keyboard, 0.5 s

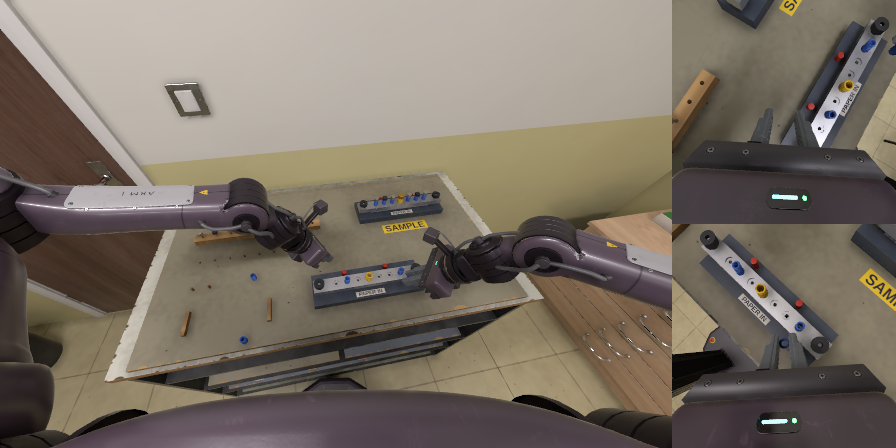R 186 522 261, -43 87 26, 52 0 86, 14. L -31 513 330, 40 87 29, 59 0 -81, 31. Base. Head -2 50. Camera 622, 0 77 64, 100 0 0

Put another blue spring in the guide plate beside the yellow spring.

R> a57 r2 w23 q34 x14 L> a130 f1 w52 q13
